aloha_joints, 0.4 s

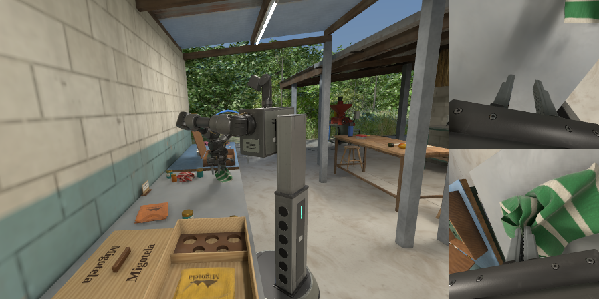R joints 86 -8 -128 75 -77 -20 136, 583 -120 84, 40 -42 -81, -57 59 -58, 3. L joints 97 16 -119 121 -61 -12 160, 423 121 142, 8 -5 -100, -52 -86 0, 34. Torso joints 819. Base. Camera -690 1132 602, 69 -70 -19, -71 -70 -5
[1.694, 0.278, -2.078, 2.105, -1.066, -0.213, 2.789, 0.31, 1.508, -0.147, -2.241, 1.310, -1.348, -0.351, 2.373, 0.03, 0.819, 0.000, 0.000, 0.000]

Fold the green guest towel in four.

[1.693, 0.277, -2.079, 2.105, -1.066, -0.214, 2.789, 0.31, 1.556, -0.113, -2.211, 1.350, -1.327, -0.295, 2.343, 0.00, 0.819, 0.000, 0.000, 0.000]
